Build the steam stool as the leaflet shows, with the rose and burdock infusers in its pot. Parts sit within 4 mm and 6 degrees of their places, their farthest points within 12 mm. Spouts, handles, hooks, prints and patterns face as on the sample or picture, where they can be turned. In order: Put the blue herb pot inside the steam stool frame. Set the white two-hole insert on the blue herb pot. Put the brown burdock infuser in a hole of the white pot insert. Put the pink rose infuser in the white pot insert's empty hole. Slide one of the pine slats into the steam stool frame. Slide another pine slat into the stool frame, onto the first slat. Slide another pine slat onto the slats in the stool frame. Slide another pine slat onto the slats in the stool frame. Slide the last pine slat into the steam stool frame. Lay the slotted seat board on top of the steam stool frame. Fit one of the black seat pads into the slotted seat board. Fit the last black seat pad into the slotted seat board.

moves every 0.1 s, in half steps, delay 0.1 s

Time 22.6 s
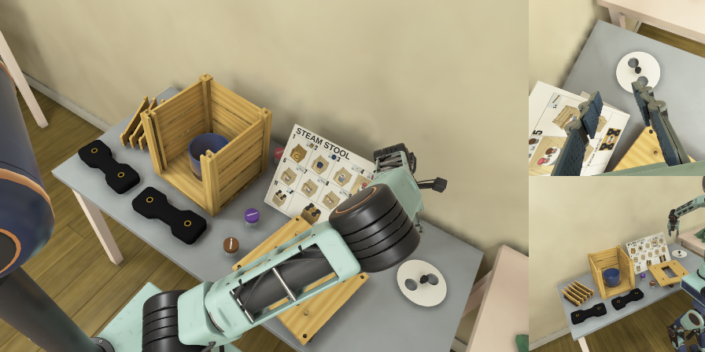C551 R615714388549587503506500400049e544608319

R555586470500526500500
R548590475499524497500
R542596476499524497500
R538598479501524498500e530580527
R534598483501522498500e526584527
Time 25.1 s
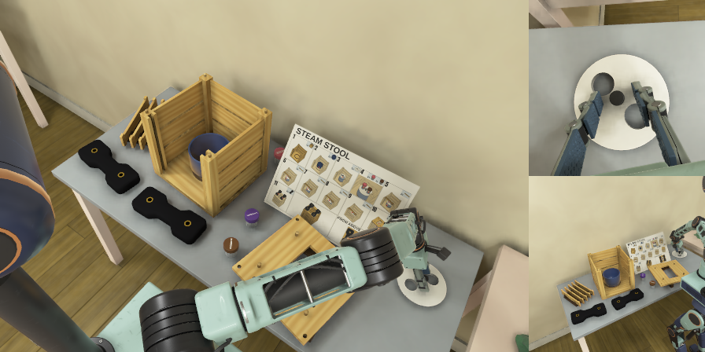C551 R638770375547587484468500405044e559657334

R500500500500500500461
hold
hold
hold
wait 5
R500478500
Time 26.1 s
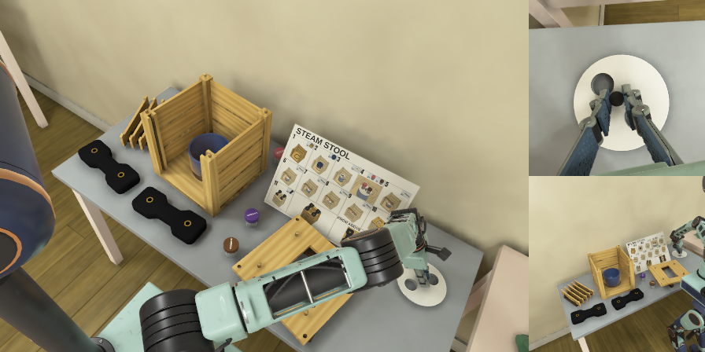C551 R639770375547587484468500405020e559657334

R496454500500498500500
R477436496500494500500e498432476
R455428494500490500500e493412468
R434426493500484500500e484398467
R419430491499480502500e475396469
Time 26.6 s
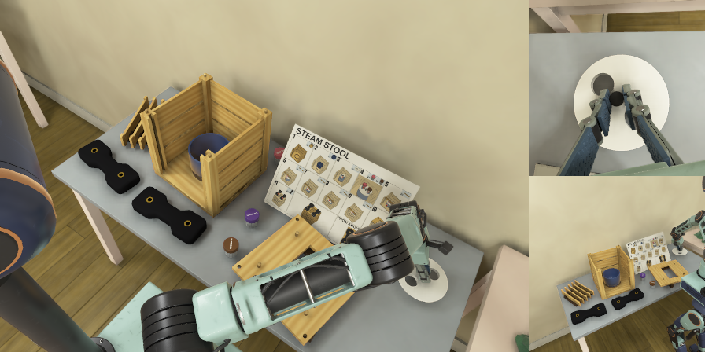C551 R634758374548587487472501404020e558643329

R409438492497476501500e466400471
R406442498497472501500
R405444506499468502500
R407446512499466502500
R409448520499464502500e457432479
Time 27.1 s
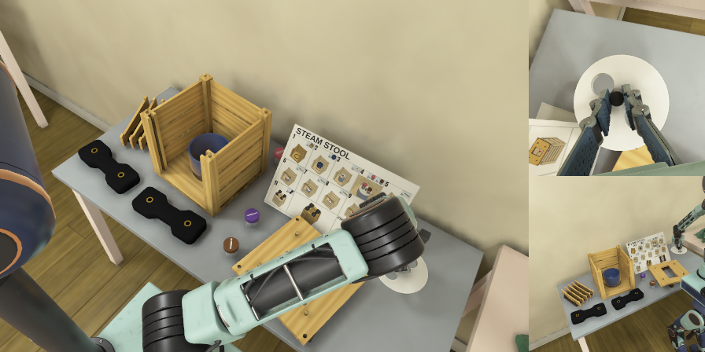C551 R613743374550587497493500400020e549616322

R413450525499462502500e459442478
R422454530499464502500
R421456535500462500500
R424458538500462500500
R425458539500462500500
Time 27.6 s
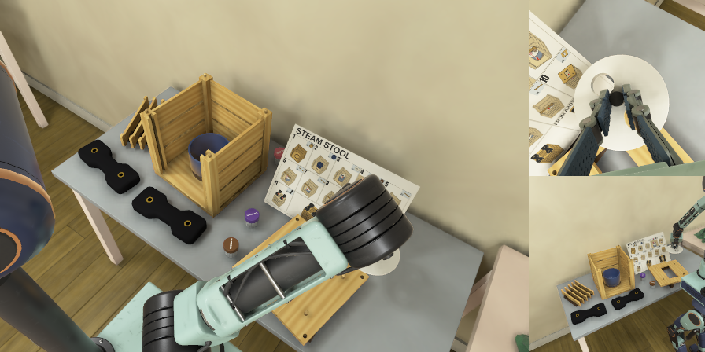C551 R589729380548587513527500404020e537600317

R428460543499462502500e463468492
R426460547499462502500e466472491
R426462549500464500500
R423462552500462500500
R421462555500462500500
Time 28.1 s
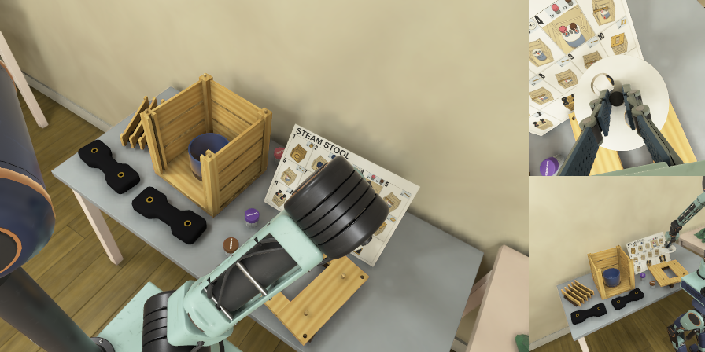C551 R567717393539587530562500421020e526590315

R417462558502464501500
R419464559502466501500e488492497
R416466562500464500500e499500497
R419468561500466500500
R415468564502466501500
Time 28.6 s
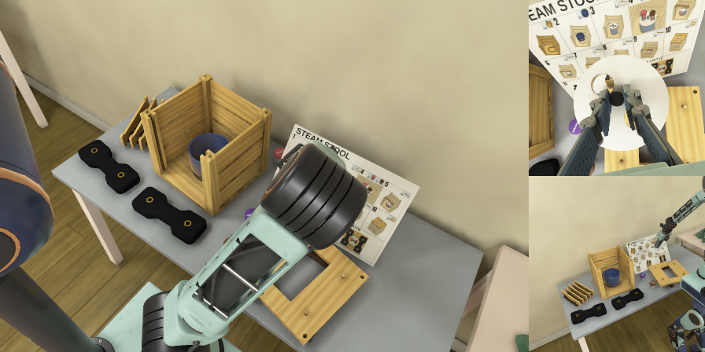C551 R545708409527587542585499447020e520587315

R417468565502468501500
R420468564500468500500
R419468566500468500500
R418468567502468501500
R420470568502468501500
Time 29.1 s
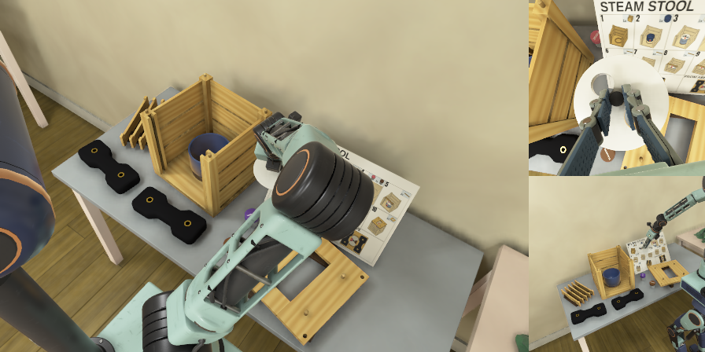C551 R522699426513587547597499475020e524590320

R420472568502468501500e530538548
R421476569502470501500
R420476571502470501500
R419480570502470501500
R420486571502472501500
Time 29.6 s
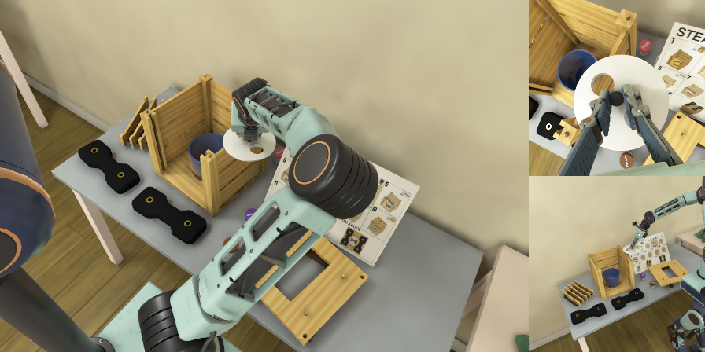C551 R500692446498587549600500505020e530600334

R422496572502474501500
R424508573502474501500
R430528570503478499500
R435546566503482499500
R447566557502488501500e476562567
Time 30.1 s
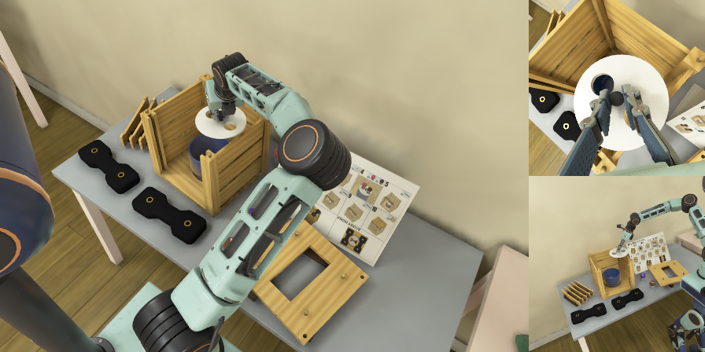C551 R480693466485587547596501529020e527614356

R462582547e479562559
R477594538503502499500e480554549
R483598529503504499500
R490598520502506501500
R498592515502508501500
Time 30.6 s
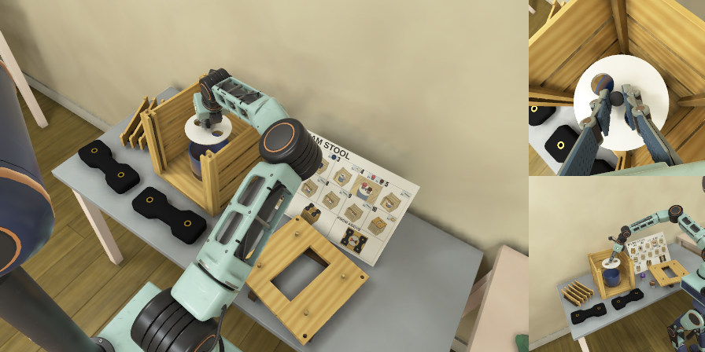C551 R469716478483587546594500534020e520630372

R502572508
R503548502500504500500
R504520500
hold
hold
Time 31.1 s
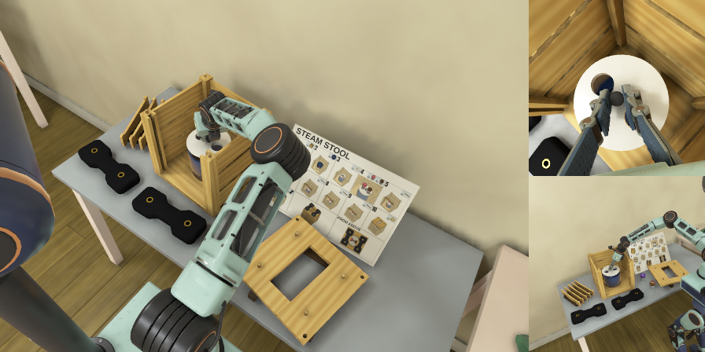C551 R469734481485587547596501530020e517637377

hold
hold
R501512498500502500500
R501524498
R500526500
R500518500
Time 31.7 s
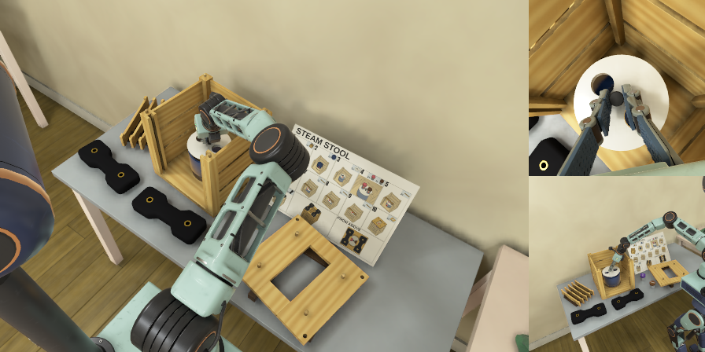C551 R469736480485587547596500529020e516638377

R501516498
R500516500
R500508500
hold
hold
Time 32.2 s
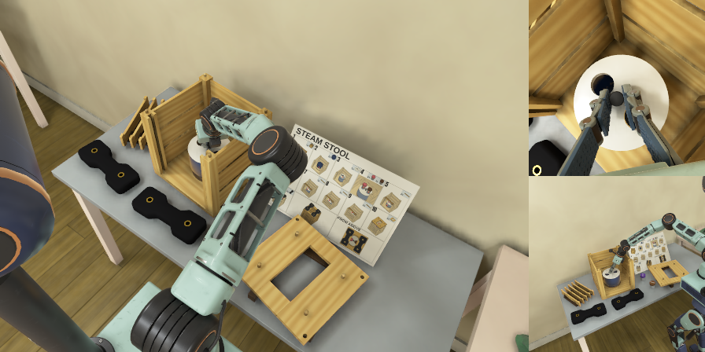C551 R469741481485587547596501529020e516640378

hold
R500500500500500500521
hold
hold
hold
hold
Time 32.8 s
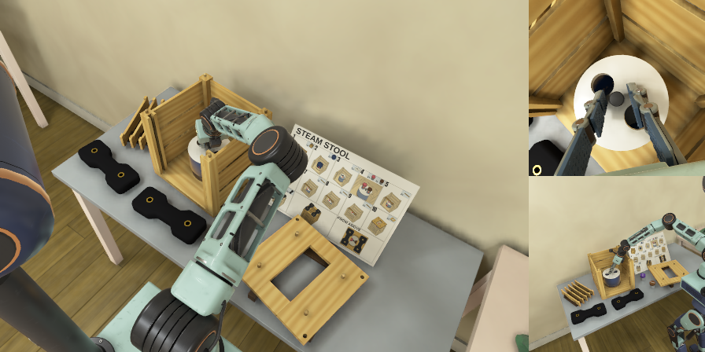C551 R469741480485587547596501529040e516640378

hold
R499490497
R501472491
R501456482500502500500e513470482
R499448474498504499500
R488454462492510498500
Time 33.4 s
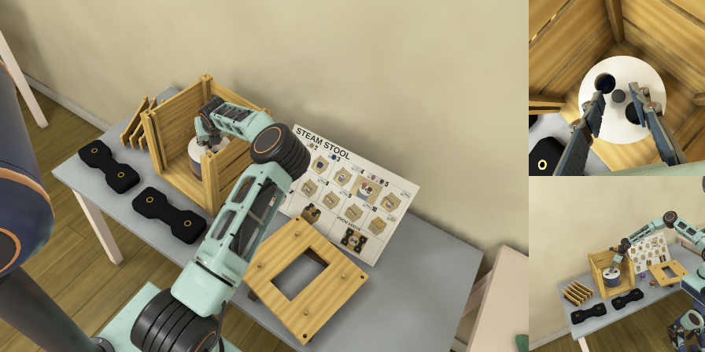C551 R469737479485587547596500529041e517636376

R468470448488520497500
R451488438483526497500
R442500433480530498500
R438504428485534498500e443466506
R434506423489536498500
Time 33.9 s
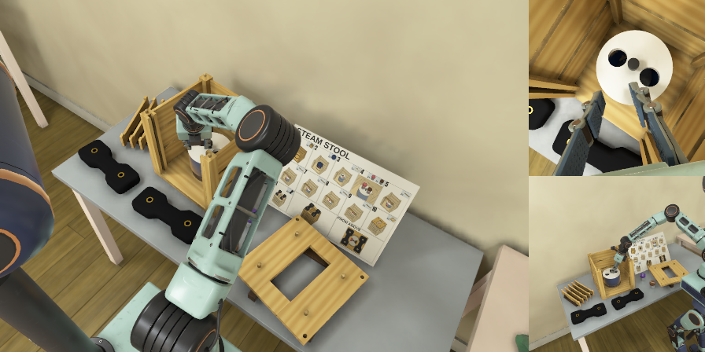C551 R460729464496592539600501509041e508623374

R437504418494536499506
R441500416500536500500
R457500416504536500500
R478502424505534499500
R506508431504532498507e474472485
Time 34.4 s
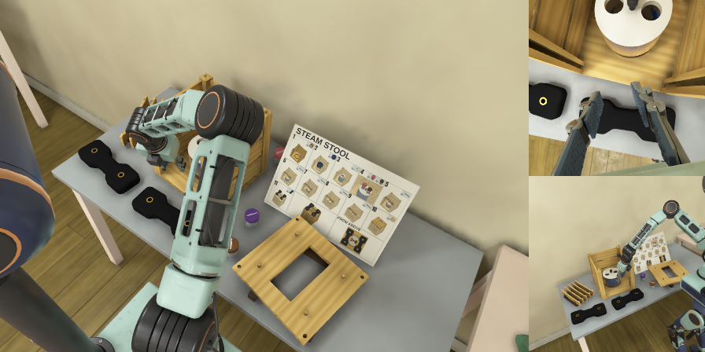C551 R444729442509593536597500476047e491611372

R533514429503534499500e490476482
R555520428503536499500e502478480
R571522428500536500500
R580526432497536501506
R581528434495536501500
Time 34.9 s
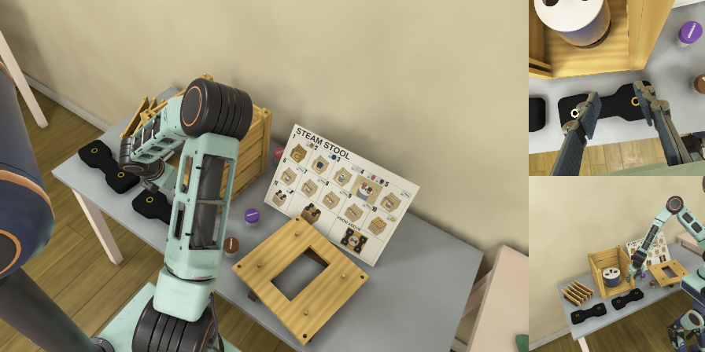C551 R454733422521591535585501447054e489604367

R582530437495538501500
R580530440496538502500
R575532445496536502500e532506498
R571536451496536502500
R567542458496536502500
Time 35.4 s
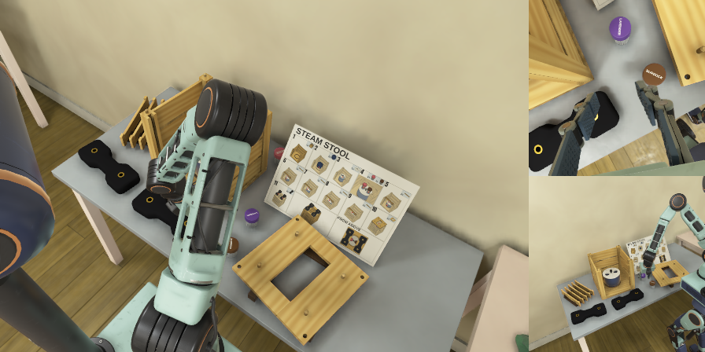C551 R474740407528593524564500423060e495602364

R559546463496534502500
R547544472498528503500
R531540483499518502500
R514528492500510500500
R504512498
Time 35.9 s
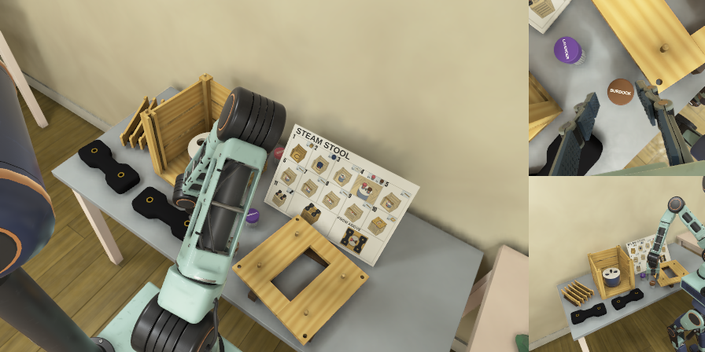C551 R490753397531594512538500407060e502609367

hold
hold
hold
R500516500
R500532500499500502500
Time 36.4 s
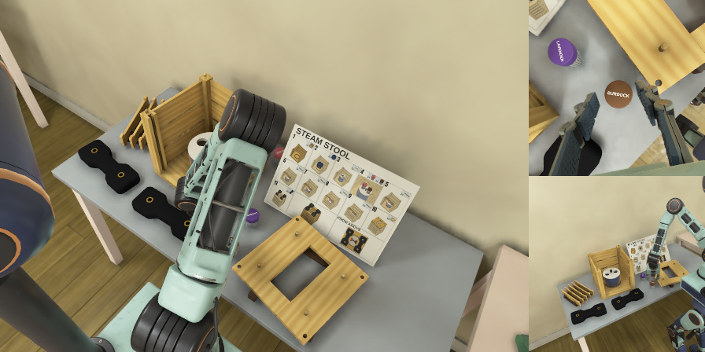C551 R490755396532594512536500407060e502610368

R500538500
R500530500
R500516500
hold
hold
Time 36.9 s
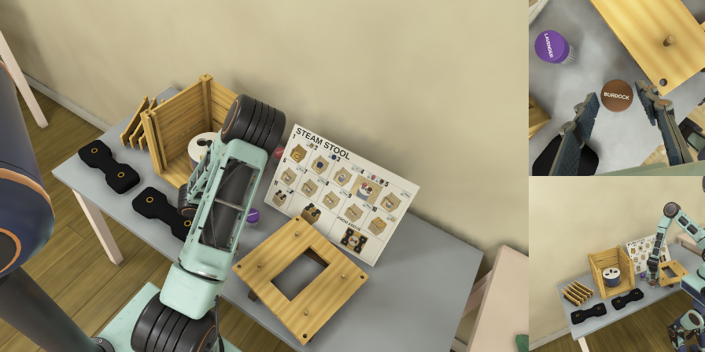C551 R490762396531594512536500407060e503616373

R500500500500500500460
R500500500500500500460
R500500500500500500460
R500500500500500500460
R500500500500500500490
R500500500500500500490
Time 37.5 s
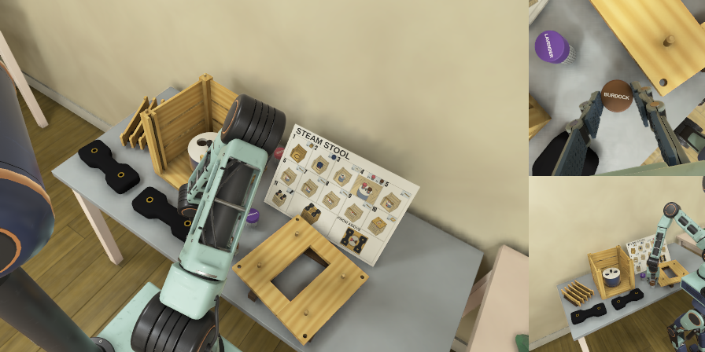C551 R490762396531594512536500407046e503616373

R500500500500500500490
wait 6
R500502500
hold
hold
R500484500
R499466497e503472479
R501446482500508500500e503456464
R505434468498518499500
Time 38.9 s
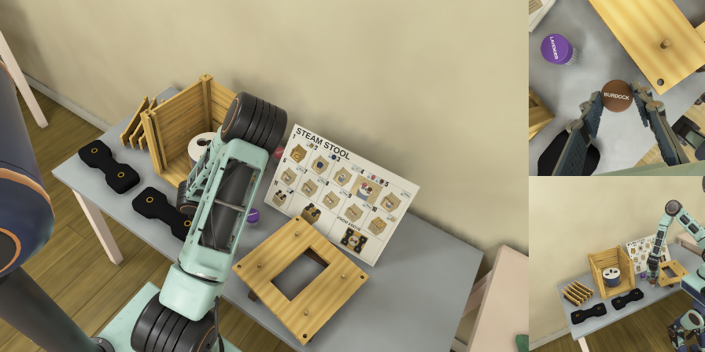C551 R490757396531594511535500406045e503613371

R509426454498526499500
R511424446500530500500
R514428445500530500500
R511438451498528499500
R508454463498522499500
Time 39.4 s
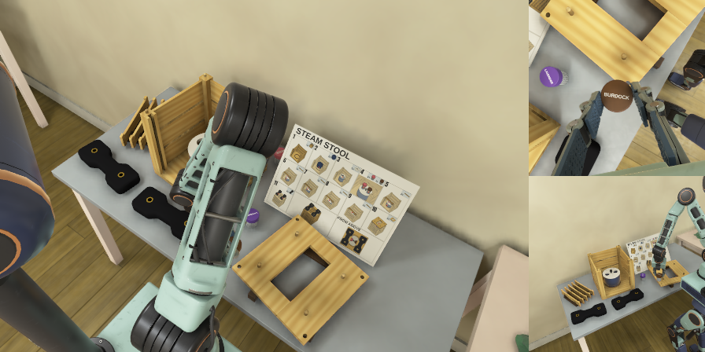C551 R493737383533594504512500401045e501595354

R505470475498516499500
R503486488
R501496498
hold
R500500500
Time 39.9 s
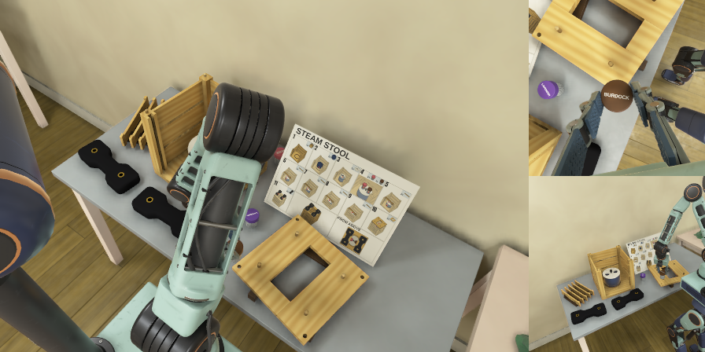C551 R494732378534594500502499400045e499589346

hold
B500502500
B501506500
B503510500
B504513500
B504516500
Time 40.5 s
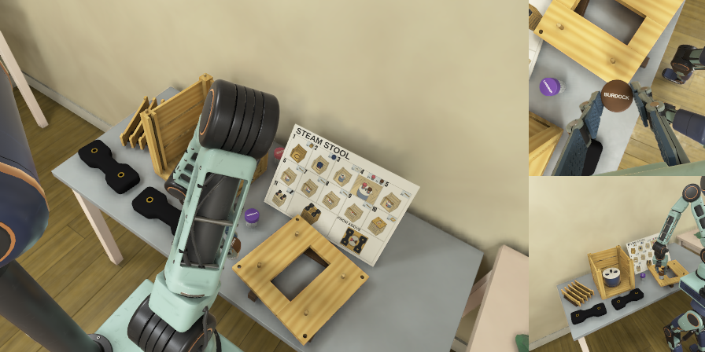C551 R492732380534594500502499400045e498589347

B505520500
B506523500
B507526500
B507529500
R500500500 B508531500
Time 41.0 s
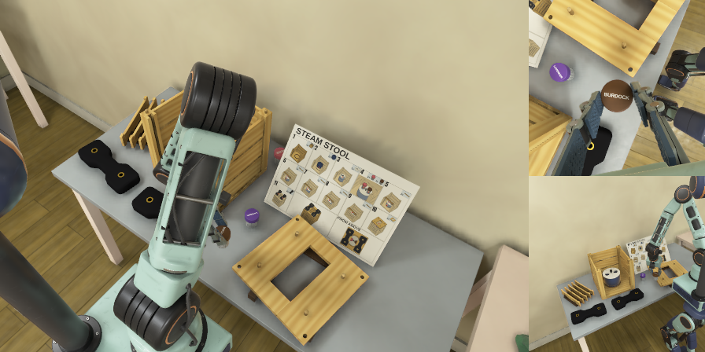C551 R484732390534594500502499400045e490589356

B509533500
B509535500
B509537500
B510538500
B510538500
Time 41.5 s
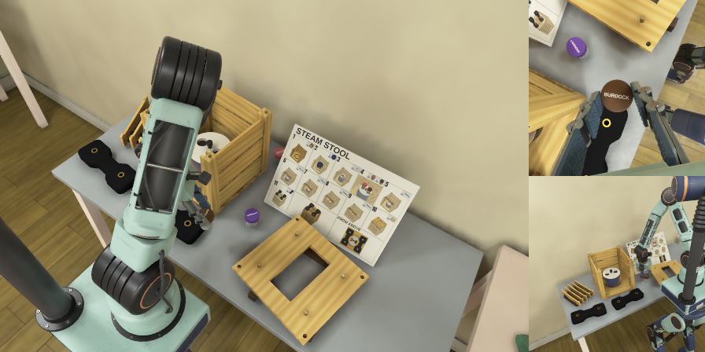C551 R470732405534594500502499400045e477589371

B510538500
B510538500
B510538500
B510537500
B509536500
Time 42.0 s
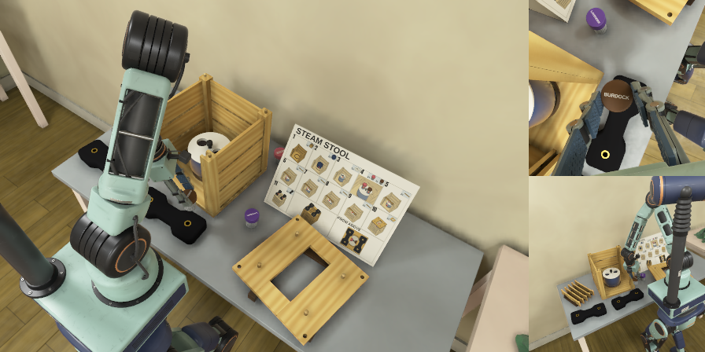C551 R456732421534594500502499400045e463589387

B509534500
B508532500
B508529500
B507527500
B506525500
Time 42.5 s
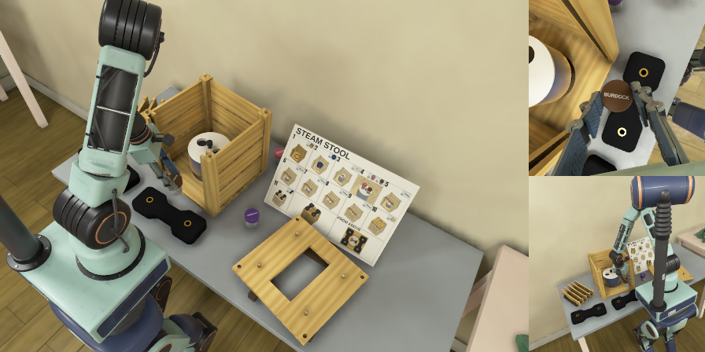C551 R444732435534594500502499400045e451589401

B505522500
B505518500
B504514500
B503511500
B502508500
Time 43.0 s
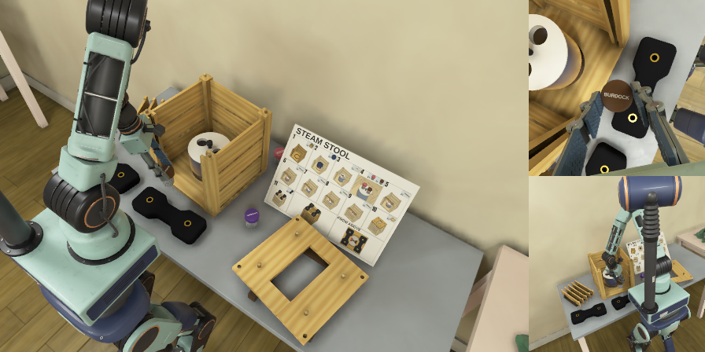C551 R437732443534594500502499400045e443589410

hold
hold
hold
hold
hold
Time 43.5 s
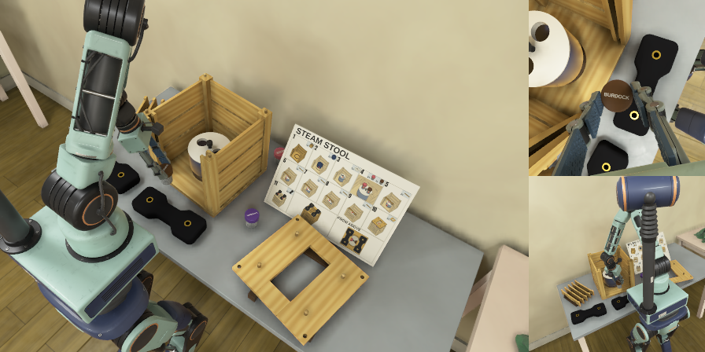C551 R436732444534594500502499400045e442589411

R514496511500504500500
R531494526500510500500
R551488540500516500500
R566480553500522500500
R576470557500528500500
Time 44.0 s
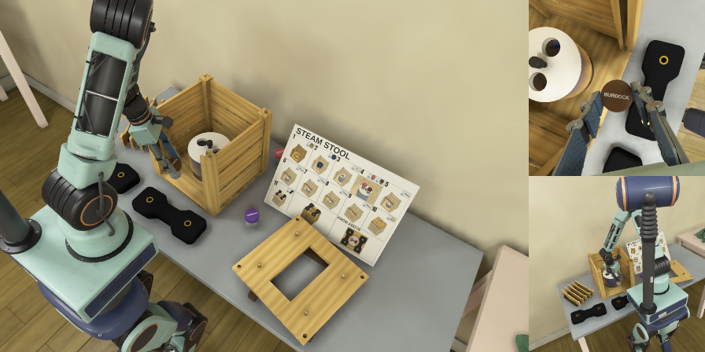C551 R445730450534594497493499400045e445590411

R577468558503532499500
R579472559503534499500
R579482559501530498500e539530516
R574492560501516498500
R566500558
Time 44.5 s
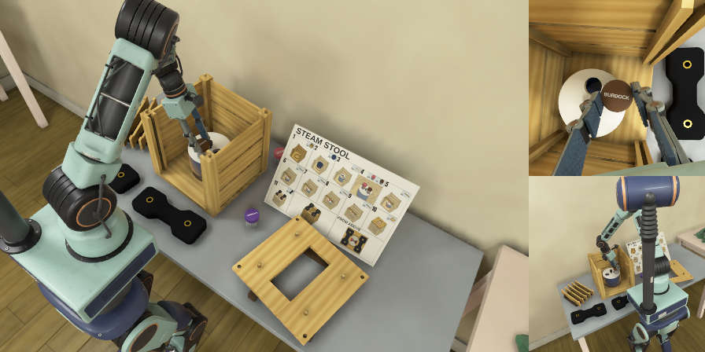C551 R466723466531594487465499406045e455595412

R545508545501496498500
R526514530501492498500
R510510515
hold
hold
